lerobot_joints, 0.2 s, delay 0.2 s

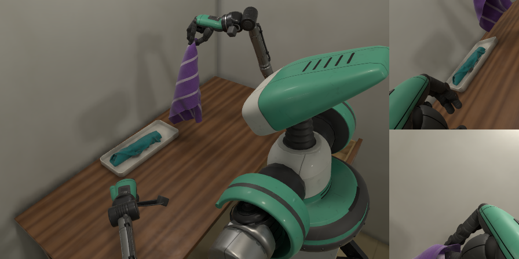R joints 73 41 -8 112 52 -88 16, 562 -248 1272, 58 16 -80, 77 20 60, 0, tips 13 34 125, 21 46 124, 7 49 125, -10 43 56, -22 42 51. L joints 74 91 -75 128 88 -24 -6, 476 220 933, 26 -22 -94, -72 61 -34, 25, tips 15 -27 124, 24 -67 125, 7 -67 125, -10 -41 65, -22 -39 60. Torso joints 221. Base. Camera -68 603 1708, 47 -63 -62, -82 -57 -4
{"right_j1.pos": 73.1, "right_j2.pos": 40.7, "right_j3.pos": -7.6, "right_j4.pos": 111.8, "right_j5.pos": 51.7, "right_j6.pos": -88.0, "right_j7.pos": 15.9, "right_grip.pos": 0, "right_thumb_x.pos": 12.7, "right_thumb_y.pos": 33.6, "right_thumb_z.pos": 124.9, "right_index_x.pos": 20.5, "right_index_y.pos": 46.5, "right_index_z.pos": 124.2, "right_middle_x.pos": 7.0, "right_middle_y.pos": 49.2, "right_middle_z.pos": 125.2, "right_ring_x.pos": -10.0, "right_ring_y.pos": 43.1, "right_ring_z.pos": 55.9, "right_little_x.pos": -21.9, "right_little_y.pos": 42.0, "right_little_z.pos": 51.2, "left_j1.pos": 73.7, "left_j2.pos": 90.8, "left_j3.pos": -75.4, "left_j4.pos": 128.2, "left_j5.pos": 88.2, "left_j6.pos": -24.4, "left_j7.pos": -5.7, "left_grip.pos": 26, "left_thumb_x.pos": 15.2, "left_thumb_y.pos": -27.0, "left_thumb_z.pos": 124.2, "left_index_x.pos": 23.7, "left_index_y.pos": -66.7, "left_index_z.pos": 125.2, "left_middle_x.pos": 6.6, "left_middle_y.pos": -66.6, "left_middle_z.pos": 125.0, "left_ring_x.pos": -10.2, "left_ring_y.pos": -40.6, "left_ring_z.pos": 65.4, "left_little_x.pos": -21.6, "left_little_y.pos": -38.8, "left_little_z.pos": 59.8, "t1.pos": 220.9, "forward.pos": 0.0, "left.pos": 0.0, "turn_left.pos": 0.0}

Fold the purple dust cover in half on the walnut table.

{"right_j1.pos": 73.2, "right_j2.pos": 40.6, "right_j3.pos": -7.8, "right_j4.pos": 111.5, "right_j5.pos": 51.6, "right_j6.pos": -87.8, "right_j7.pos": 15.8, "right_grip.pos": 0, "right_thumb_x.pos": 18.4, "right_thumb_y.pos": 67.0, "right_thumb_z.pos": 110.7, "right_index_x.pos": 19.4, "right_index_y.pos": 35.5, "right_index_z.pos": 119.0, "right_middle_x.pos": 5.0, "right_middle_y.pos": 36.1, "right_middle_z.pos": 117.8, "right_ring_x.pos": -10.2, "right_ring_y.pos": 43.3, "right_ring_z.pos": 55.7, "right_little_x.pos": -21.5, "right_little_y.pos": 42.0, "right_little_z.pos": 51.2, "left_j1.pos": 73.7, "left_j2.pos": 90.5, "left_j3.pos": -75.4, "left_j4.pos": 127.8, "left_j5.pos": 88.1, "left_j6.pos": -24.4, "left_j7.pos": -5.6, "left_grip.pos": 26, "left_thumb_x.pos": 14.9, "left_thumb_y.pos": -26.3, "left_thumb_z.pos": 124.4, "left_index_x.pos": 23.6, "left_index_y.pos": -66.8, "left_index_z.pos": 125.2, "left_middle_x.pos": 6.6, "left_middle_y.pos": -66.4, "left_middle_z.pos": 124.9, "left_ring_x.pos": -10.3, "left_ring_y.pos": -40.6, "left_ring_z.pos": 65.3, "left_little_x.pos": -20.9, "left_little_y.pos": -38.9, "left_little_z.pos": 59.2, "t1.pos": 221.1, "forward.pos": -98.4, "left.pos": -0.1, "turn_left.pos": 0.1}
